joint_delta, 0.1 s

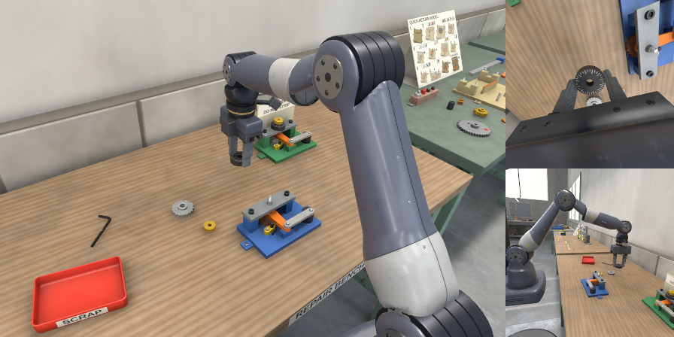R joints 8 45 59 0 76 -97, 610 -73 130, -1 0 -100, -100 0 1, 47. Torso joints 484. Base. Camera 14 365 641, 63 -51 -59, -60 -80 5

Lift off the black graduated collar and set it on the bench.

R494570407500519506490 B500500500
